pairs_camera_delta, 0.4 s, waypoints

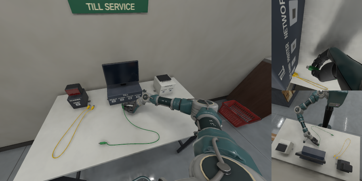R -97 128 741, -99 1 12, 8 80 60, 5, tips 15 36 125, 24 55 126, 6 58 125, -10 43 56, -22 42 50. Base. Camera 647, 0 -74 -68

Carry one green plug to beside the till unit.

position x=-7 y=-19 z=+27 rotation rx=+1.7 ry=+1.0 rz=-1.3 grip=-5 thumb thumb_x=+4 thumb_y=+15 thumb_z=-5 index index_x=-2 index_y=-10 index_z=-4 middle middle_x=+0 middle_y=-6 middle_z=-3 ring ring_x=+0 ring_y=+0 ring_z=+0 little little_x=+0 little_y=+0 little_z=+0 | base forward=+0 left=+0 turn_left=+0.0
